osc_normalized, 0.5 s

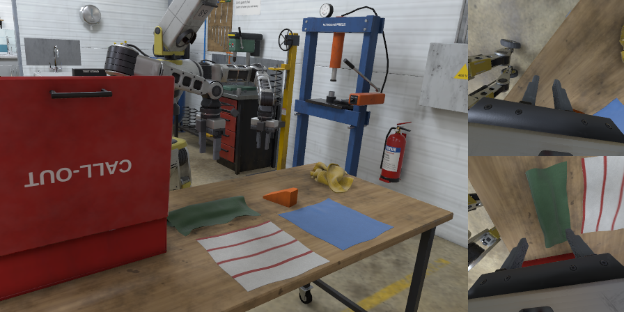R 369 -216 220, 0 0 -100, 89 -45 0, 76. L 366 245 144, 0 0 -100, 100 0 0, 28. Base. Camera 999 -1259 573, -44 85 -28, 88 47 5

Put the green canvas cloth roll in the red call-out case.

[-0.001, -0.001, -0.194, 0.000, 0.000, 0.000, -0.38, 0.000, 0.000, 0.006, 0.000, 0.000, 0.000, 0.49, 0.000, 0.000, 0.000]
